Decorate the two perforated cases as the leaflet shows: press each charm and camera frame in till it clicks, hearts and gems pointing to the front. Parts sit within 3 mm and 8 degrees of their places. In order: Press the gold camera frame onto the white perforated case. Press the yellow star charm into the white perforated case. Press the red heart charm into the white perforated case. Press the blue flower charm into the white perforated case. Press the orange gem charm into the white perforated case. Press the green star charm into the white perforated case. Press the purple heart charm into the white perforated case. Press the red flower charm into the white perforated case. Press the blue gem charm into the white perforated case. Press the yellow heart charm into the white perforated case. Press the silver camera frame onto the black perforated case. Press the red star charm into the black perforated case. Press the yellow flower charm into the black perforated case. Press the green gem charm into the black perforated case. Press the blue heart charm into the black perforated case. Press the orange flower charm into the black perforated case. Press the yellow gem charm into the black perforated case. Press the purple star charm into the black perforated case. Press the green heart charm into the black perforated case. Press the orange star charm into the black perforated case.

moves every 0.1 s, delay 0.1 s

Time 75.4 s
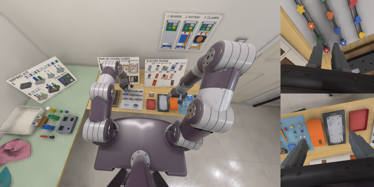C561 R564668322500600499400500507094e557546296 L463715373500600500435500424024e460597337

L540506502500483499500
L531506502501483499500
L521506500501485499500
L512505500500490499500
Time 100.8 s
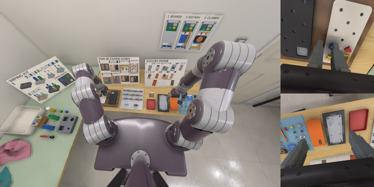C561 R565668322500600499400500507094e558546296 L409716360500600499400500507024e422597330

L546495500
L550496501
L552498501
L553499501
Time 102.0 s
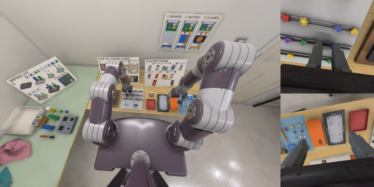C561 R564668322500600499400500507094e557546296 L468717362500600500400500508024e464595335

L506504500
hold
hold
L499499499
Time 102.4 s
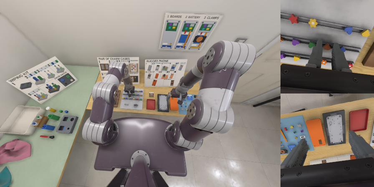C561 R564668322500600499400500507094e557546296 L472719362500600500400500508024e467598335

hold
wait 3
L499500499
hold
hold
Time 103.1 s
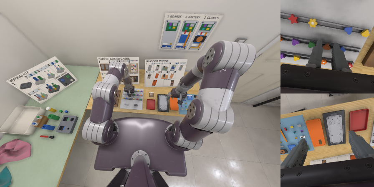C561 R564668322500600499400500507094e557546296 L472719362500600500400500508024e467598335

hold
L500504500
L500508500500499501500
L500507500
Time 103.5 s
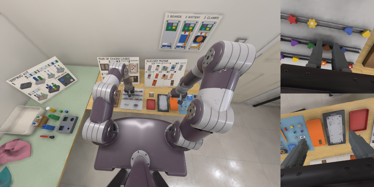C561 R564668322500600499400500507094e557546296 L472721362500600500400500507024e467598335

L499504499
hold
hold
L500499499500500500476
hold
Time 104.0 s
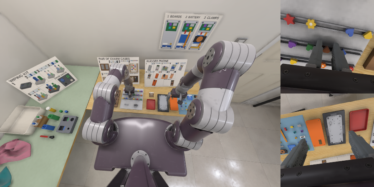C561 R564668322500600499400500507094e557546296 L472723362499600500400499507024e467601335

hold
hold
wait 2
L500498499
L500494499
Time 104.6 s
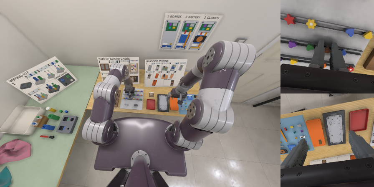C561 R564668322500600499400500507094e557546296 L472722362499600500400499507017e467601335

L498489499
L491487498
L482488497
L471490496
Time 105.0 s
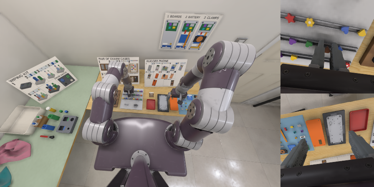C561 R564668322500600499400500507094e557546296 L469718362500600500400500507017e466597335

L463492496
L457493495
L453494495
L452495494
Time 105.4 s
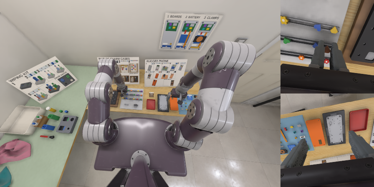C561 R564668322500600499400500507094e557546296 L453715360500600500400500507017e455593335

L452496494
L452498494
L452499494
L452500494
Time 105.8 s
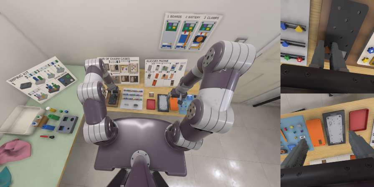C561 R565668322500600499400500507094e557546296 L432714358500600500400500507017e439591333

L452500494
L453501495
L455502495500501501500
L462503495
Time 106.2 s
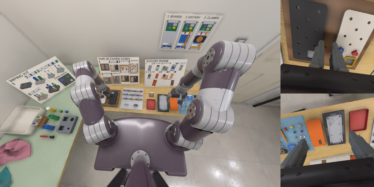C561 R565668322500600499400500507094e558546296 L412714356501600500400501507017e425593330

L470503496
L479504498
L487504498
L494502498
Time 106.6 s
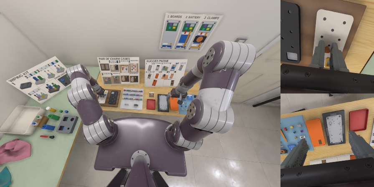C561 R565668322500600499400500507094e558546296 L400717355500600500400500508017e416597327

L499500500
hold
hold
hold
hold
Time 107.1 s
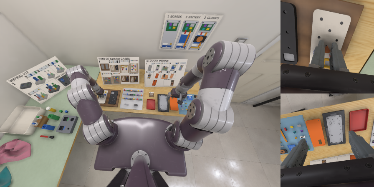C561 R565668322500600499400500507094e558546296 L399717355500600500400500508017e415598327

hold
L501499499
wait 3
L501501499
L501504499
L501506500
L501507500
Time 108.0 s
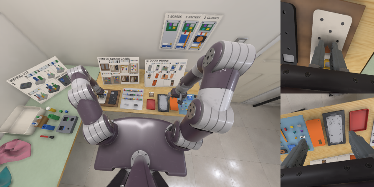C561 R565668322500600499400500507094e558546296 L399719355500600500400500508017e415599327

L501506499
L501506499
hold
hold
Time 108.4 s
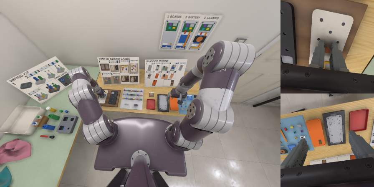C561 R564668322500600499400500507094e557546297 L399720356499600500400499508017e415601328

hold
L501502499
L501500499500500500510
L501499499500500500506
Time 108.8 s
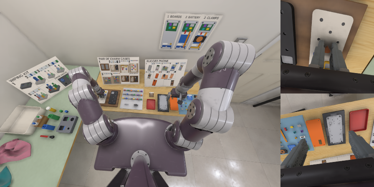C561 R565668322500600499400500507094e558546297 L399720355500600500400500508017e415601328

hold
hold
hold
hold
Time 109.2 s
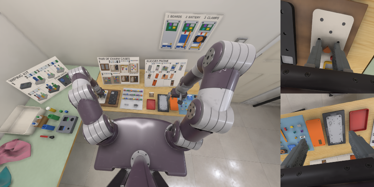C561 R565668322500600499400500507094e558546296 L399720355500600500400500508023e415600327

L500498499
L501494499
L502490499
L509489502500502500500
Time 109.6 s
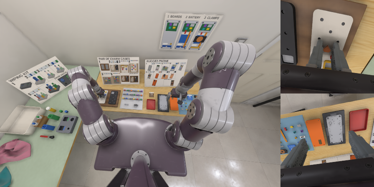C561 R565668322500600499400500507094e558546296 L400719355500600500400500508023e416600327

L519490505500504500500
L529492508500504500500
L537493511500504499500
L543494514500504499500
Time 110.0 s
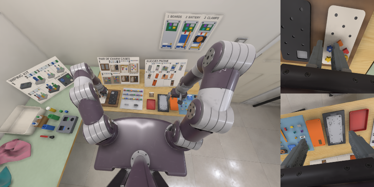C561 R565668322500600499400500507094e558546296 L409715358499600500401500513023e421595329

L548496514500504500500
L550498514500505500500
L550499515500505499500
L550500515500504499500
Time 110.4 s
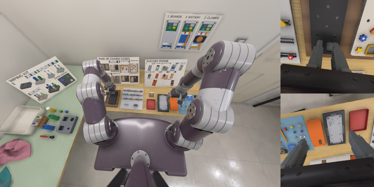C561 R565668322500600499400500507094e557546296 L429714365499600500402499520023e435594333

L550501515500504499500
L548503516501504499500
L546505514501504499500
L539506511500504499500
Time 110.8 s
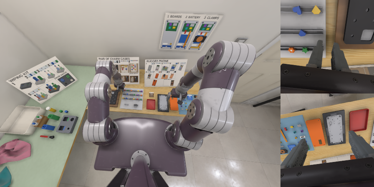C561 R564668322500600499400500507094e557546296 L450715371499600500403499526023e450597336

L531506509500504499500
L521506506501504499500
L512506504
L505504502
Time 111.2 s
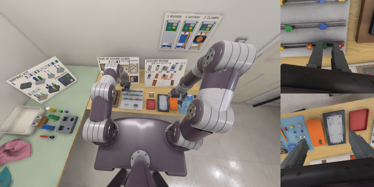C561 R564668321500600499400500507094e557546296 L462718375500600500405500531023e459602337

L501501500
L500500499500501500500
hold
hold
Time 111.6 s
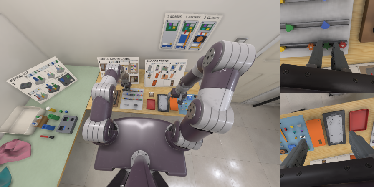C561 R564668321500600499400500507094e557546296 L463719376500600500405500532023e460603337

hold
L499499499
hold
L498499499
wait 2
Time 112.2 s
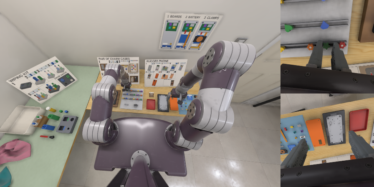C561 R564668321500600499400500507094e557546296 L463719376500600500405500532023e460603337

hold
L500504499
L501508499
L501507499
L500504499
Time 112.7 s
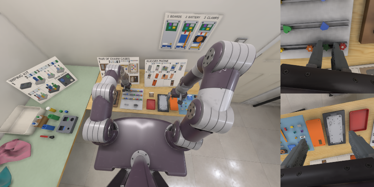C561 R564668322500600499400500507094e557546296 L463721376500600500405500532023e460605338

L499502499
hold
hold
L500499500501500500477
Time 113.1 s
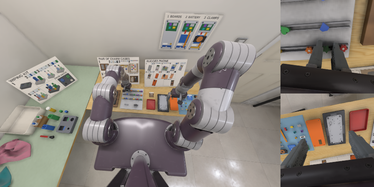C561 R564668321500600499400500507094e557546296 L463723375500600500405500532023e460607338

hold
hold
hold
L500498499
L500493499
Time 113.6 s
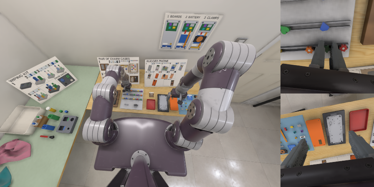C561 R564668321500600499400500507094e557546296 L463723376500600500405500532017e460607337

L498489498
L491488495
L483488493
L473489490499501500500
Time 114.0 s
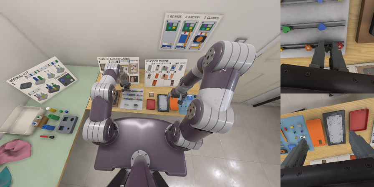C561 R564668321500600499400500507094e557546296 L460718375500600501405500532017e459603337

L465491487
L459493485499501500500
L455494484
L454495483500501500500
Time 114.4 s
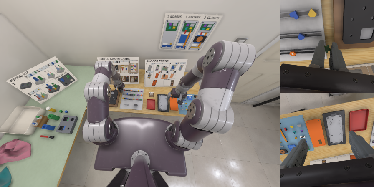C561 R564668322500600499400500507094e557546296 L445715369501600500406501534017e449597336

L454496483500501501500
Re500500500 L454498482500501501500e468495496
L454498483
L454500483499501501500
